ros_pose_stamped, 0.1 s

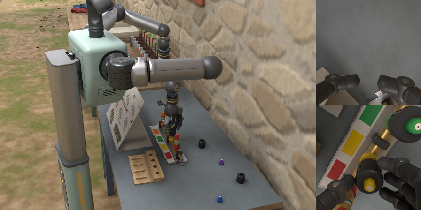R 389 -68 117, 0 -1 -100, 90 43 0, 38, tips 0 -27 145, 23 21 145, 0 28 148, -23 21 145. L 559 345 198, 1 0 -100, 63 -77 1, 20, tips 0 20 129, 23 -102 129, 0 -18 130, -23 -102 129. Base. Camera -346 -1374 1006, 40 80 -45, 89 -45 0
right_pose: {position: {x: 0.3889, y: -0.0679, z: 0.1168}, orientation: {x: 0.535, y: 0.845, z: -0.003, w: 0.004}}
right_gripper: {position: 0.0377}
right_thumb: {thumb_x: 0.0000, thumb_y: -0.0270, thumb_z: 0.1449}
right_index: {index_x: 0.0230, index_y: 0.0208, index_z: 0.1452}
right_middle: {middle_x: 0.0000, middle_y: 0.0284, middle_z: 0.1478}
right_ring: {ring_x: -0.0230, ring_y: 0.0209, ring_z: 0.1454}
left_pose: {position: {x: 0.5595, y: 0.3453, z: 0.1984}, orientation: {x: 0.942, y: 0.337, z: 0.003, w: 0.003}}
left_gripper: {position: 0.0199}
left_thumb: {thumb_x: 0.0000, thumb_y: 0.0199, thumb_z: 0.1290}
left_index: {index_x: 0.0230, index_y: -0.1023, index_z: 0.1291}
left_middle: {middle_x: 0.0000, middle_y: -0.0176, middle_z: 0.1304}
left_ring: {ring_x: -0.0230, ring_y: -0.1025, ring_z: 0.1292}
base: {forward: 0.0000, left: 0.0000, turn_left: 0.000}

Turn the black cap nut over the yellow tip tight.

right_pose: {position: {x: 0.3888, y: -0.0679, z: 0.1167}, orientation: {x: 0.533, y: 0.846, z: -0.004, w: 0.004}}
right_gripper: {position: 0.0460}
right_thumb: {thumb_x: 0.0000, thumb_y: -0.0320, thumb_z: 0.1449}
right_index: {index_x: 0.0230, index_y: 0.0282, index_z: 0.1461}
right_middle: {middle_x: 0.0000, middle_y: 0.0304, middle_z: 0.1468}
right_ring: {ring_x: -0.0230, ring_y: 0.0282, ring_z: 0.1462}
left_pose: {position: {x: 0.5594, y: 0.3454, z: 0.1984}, orientation: {x: 0.942, y: 0.337, z: 0.003, w: 0.002}}
left_gripper: {position: 0.0202}
left_thumb: {thumb_x: 0.0000, thumb_y: 0.0200, thumb_z: 0.1291}
left_index: {index_x: 0.0230, index_y: -0.1025, index_z: 0.1288}
left_middle: {middle_x: 0.0000, middle_y: -0.0178, middle_z: 0.1303}
left_ring: {ring_x: -0.0230, ring_y: -0.1024, ring_z: 0.1293}
base: {forward: 0.0001, left: 0.0000, turn_left: 0.000}
